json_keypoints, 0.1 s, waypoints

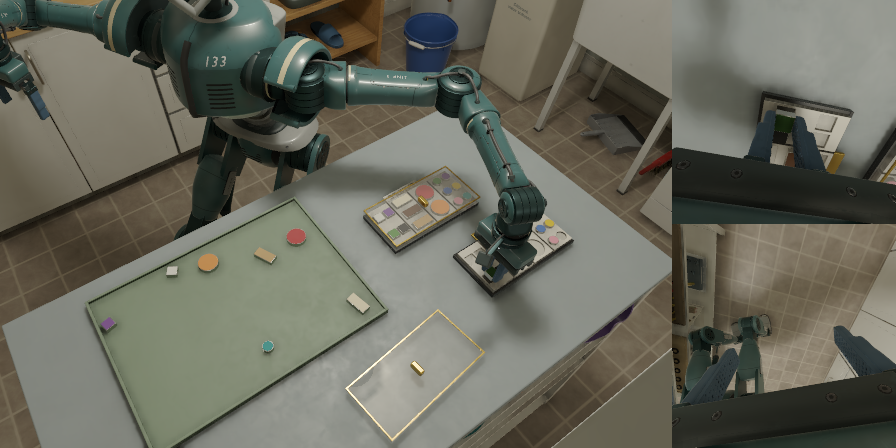R 310 -367 170, 0 0 -100, 0 -100 0, 110. L 154 715 50, 0 0 -100, -48 -88 0, 21. Base. Camera 812 702 958, -54 -28 -79, -47 88 0
{"right": {"points": [310.4, -366.8, 289.9, 310.4, -301.8, 169.9, 310.4, -431.8, 169.9]}, "left": {"points": [154.3, 714.3, 170.1, 144.2, 696.6, 50.0, 164.0, 732.5, 50.1]}, "base": [0.0, 0.0, 0.000]}

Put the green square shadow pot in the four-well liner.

{"right": {"points": [310.4, -366.6, 290.3, 310.4, -301.6, 170.3, 310.4, -431.6, 170.4]}, "left": {"points": [154.1, 714.3, 159.8, 146.1, 700.3, 39.8, 161.8, 728.7, 39.8]}, "base": [-0.1, 0.0, 0.000]}
